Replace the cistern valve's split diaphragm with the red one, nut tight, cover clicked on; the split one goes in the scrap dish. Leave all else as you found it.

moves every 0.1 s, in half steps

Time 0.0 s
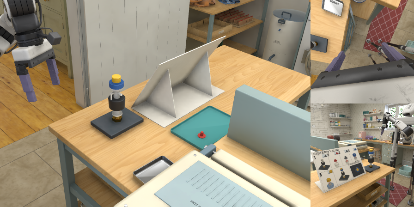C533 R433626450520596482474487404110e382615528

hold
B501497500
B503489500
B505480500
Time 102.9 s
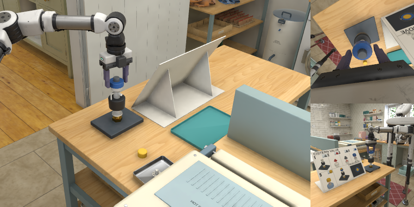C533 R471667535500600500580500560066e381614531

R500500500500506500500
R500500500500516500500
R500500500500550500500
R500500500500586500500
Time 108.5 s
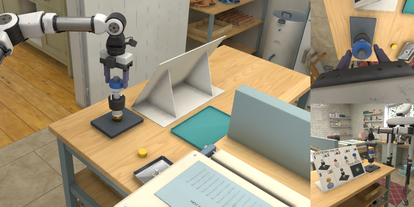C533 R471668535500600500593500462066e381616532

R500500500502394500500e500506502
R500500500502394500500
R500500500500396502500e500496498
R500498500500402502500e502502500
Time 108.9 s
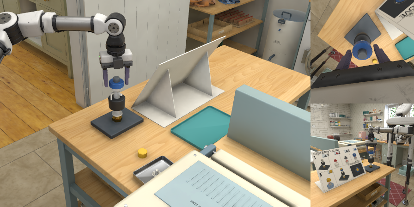C533 R471667535500600500592500538066e381616532

R500500500500438500500
hold
R500500500500496500500
hold
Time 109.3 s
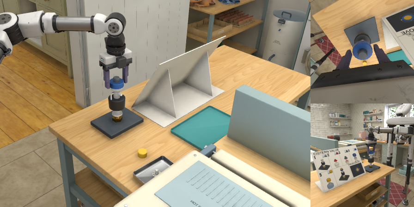C533 R471667535500600500578500562066e381616532

hold
R500500500500506500476
R500500500500518500500
R500500500500552500500
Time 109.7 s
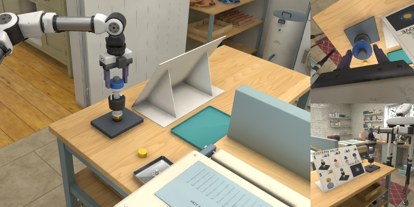C533 R471667535500600500582500558056e381616532

R500500500500586500500
R500500500498602500500
R500500500498606500500
R500500500498606500500
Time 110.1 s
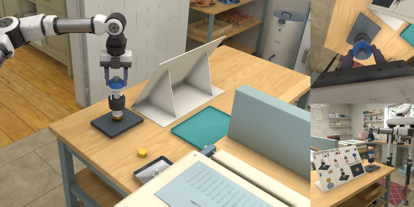C533 R471667535500600500600500492054e382621534

R500500500498606500500e504528508
R500500500498606500500
R502500500498606500500
R502500498498606500500
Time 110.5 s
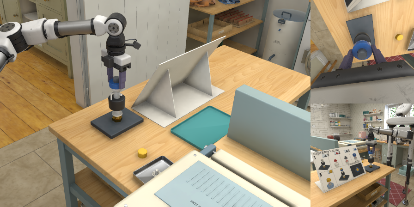C533 R471668535499600500572501431054e382626535

R502500498498606498500e502502500
R502500498498606498500e498492498
R502500498498606500500
R502500498496606500500
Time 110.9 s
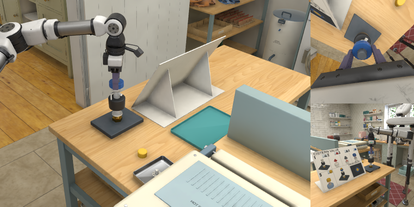C533 R471668535500600501492501400054e382626535

R502500498496606500500
R502500498496606500500e500492498
R502500496496606500500
R502500496496606502500
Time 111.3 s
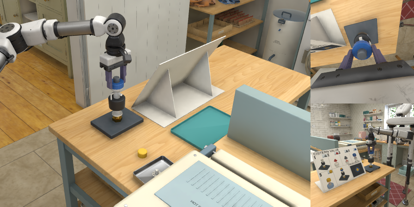C533 R471668535500600501424501434054e382626535

R502498496496606502500e504510502
R500498496496606502500e502490498
R500498496498606504500
R500498496498606504500
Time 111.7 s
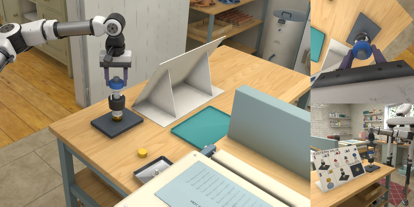C533 R471668535501600501400501506054e382627535

R500498496498602504500e508508500
R502500502502462498500e494496500
hold
hold
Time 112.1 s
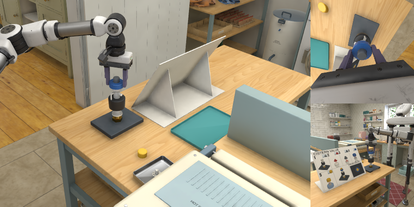C533 R471668535500600500401500514053e382627535

hold
hold
R500500500500512498500
R500500500500524498500
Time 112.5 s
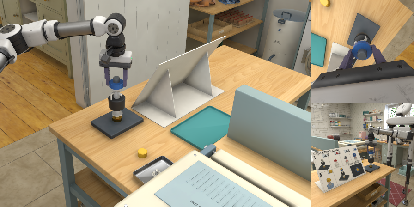C533 R471668535500600500401500511053e382627535

R500500500500520498500
R500500500500510498500
hold
hold
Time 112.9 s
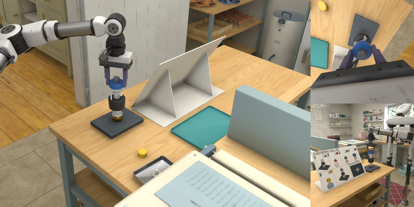C533 R471668535500600500402500518053e382627535

R500500500500504498515
hold
hold
hold
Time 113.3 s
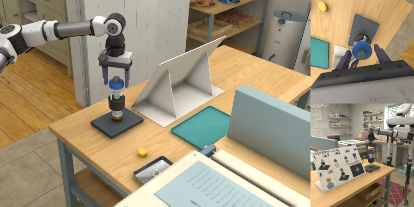C533 R471668535501600501402501520068e382628536

hold
hold
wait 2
R500478500
R500456500
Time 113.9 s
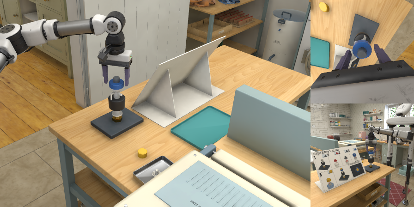C533 R471665535501600501402501520068e382627535

R502448492
R509454482500498500500
R518472463502490494500
R525492445503478488500
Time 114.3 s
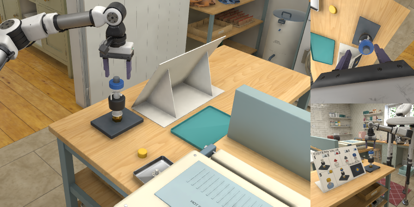C533 R474657529504600502401504515068e384622534

R531512437501460478500
R535526440498446468500
R531540447492440462500
R528550453488440461500
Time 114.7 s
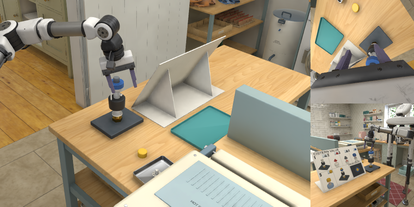C533 R481663517526596505407526476068e380624535

R526556457482440461500
R526556459476442461500
R524556459468446460500
R524554459464448460500
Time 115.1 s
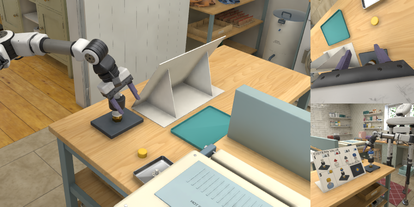C533 R486675508551586503435541435068e373634538

R524554457458450462500e474590509
R524554455454454464500
R524554455448460467500
R524552457445464469500
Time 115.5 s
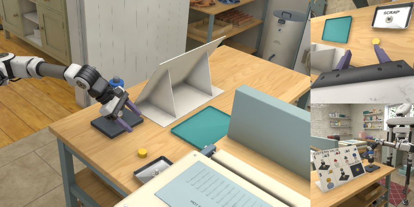C533 R492687499571570495470524408068e369655538

R522554455449470473500
R520554455457478480500
R516544463473488489500
R511532475486494495500
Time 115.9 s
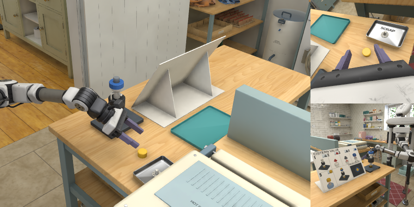C533 R496697491580559489485501401068e367679533

R505518488
hold
R500500500
hold
R500500500
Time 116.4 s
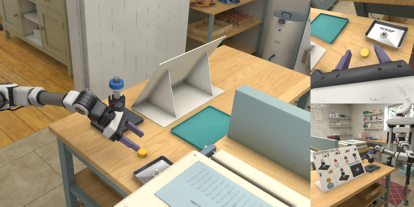C533 R496698490580558489486500401068e368682532

hold
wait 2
R506518498500502500488
R514534497
R516542497
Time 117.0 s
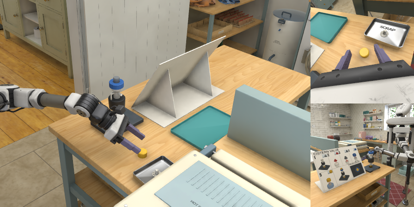C533 R497702490580558488485500401068e368684531

R514540497
R512532499
R510520499
R504510498
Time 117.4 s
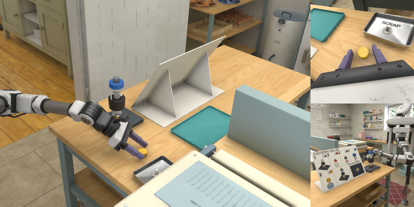C533 R500709489580558488485500401056e370688530

hold
R500500500
hold
R500500500500500500465
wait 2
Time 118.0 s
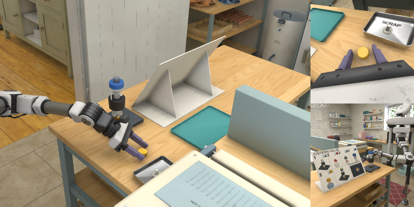C533 R500709489580558488485500401052e370688530

hold
hold
hold
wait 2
R500476500
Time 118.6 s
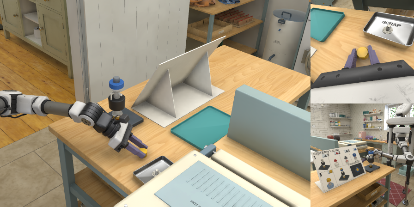C533 R500709489580558488485500401033e370688530

R500450502
R494428510
R485414519
R472412531500492500500
